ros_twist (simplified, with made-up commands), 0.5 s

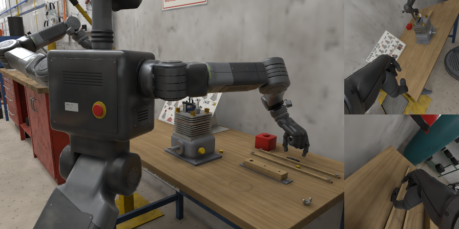R 505 -538 805, -1 -2 -100, -42 -91 2, 39, tips 15 10 125, 15 84 126, 6 43 74, -10 40 66, -21 39 59. L 412 362 1113, 0 0 -100, -50 87 1, 12, tips 17 -28 106, 17 -67 108, 6 -43 74, -10 -40 66, -21 -39 59. Base. Camera -688 -572 1233, 87 42 -24, 44 -90 -1

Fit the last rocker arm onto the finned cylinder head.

right_twist: {linear: {x: 0.000, y: 0.004, z: 0.001}, angular: {x: 0.00, y: 0.00, z: 0.00}}
right_gripper: {position: 0.039}
right_thumb: {thumb_x: 0.000, thumb_y: 0.000, thumb_z: 0.000}
right_index: {index_x: 0.000, index_y: 0.000, index_z: 0.000}
right_middle: {middle_x: 0.000, middle_y: 0.000, middle_z: 0.000}
right_ring: {ring_x: 0.000, ring_y: 0.000, ring_z: 0.000}
right_little: {little_x: 0.000, little_y: 0.000, little_z: 0.000}
left_twist: {linear: {x: 0.000, y: 0.000, z: 0.000}, angular: {x: 0.00, y: 0.00, z: 0.00}}
left_gripper: {position: 0.012}
left_thumb: {thumb_x: 0.000, thumb_y: 0.000, thumb_z: 0.000}
left_index: {index_x: 0.000, index_y: 0.000, index_z: 0.000}
left_middle: {middle_x: 0.000, middle_y: 0.000, middle_z: 0.000}
left_ring: {ring_x: 0.000, ring_y: 0.000, ring_z: 0.000}
left_little: {little_x: 0.000, little_y: 0.000, little_z: 0.000}
cmd_vel: {linear: {x: 0.000, y: 0.000}, angular: {z: 0.000}}
